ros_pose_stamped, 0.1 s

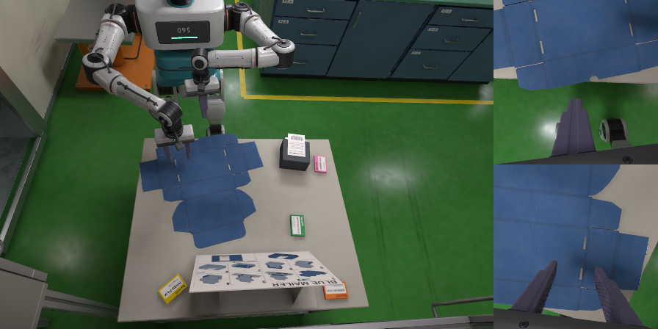R 559 -70 916, -1 0 -100, 7 -100 0, 60. L 358 49 917, 17 1 -98, 6 -100 0, 0. Base. Camera 1165 -2 1885, -48 17 -86, 17 98 9
right_pose: {position: {x: 0.5587, y: -0.0697, z: 0.9159}, orientation: {x: 0.999, y: 0.033, z: -0.003, w: 0.000}}
right_gripper: {position: 0.0604}
left_pose: {position: {x: 0.3584, y: 0.0491, z: 0.9168}, orientation: {x: -0.996, y: -0.032, z: -0.088, w: 0.002}}
left_gripper: {position: 0.0000}
base: {forward: 0.0000, left: 0.0000, turn_left: 0.000}

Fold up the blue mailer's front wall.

right_pose: {position: {x: 0.5588, y: -0.0702, z: 0.9151}, orientation: {x: 0.999, y: 0.033, z: -0.003, w: -0.001}}
left_pose: {position: {x: 0.3587, y: 0.0485, z: 0.9166}, orientation: {x: -0.996, y: -0.032, z: -0.087, w: 0.002}}
left_gripper: {position: 0.0004}
base: {forward: -0.0007, left: -0.0001, turn_left: 0.015}
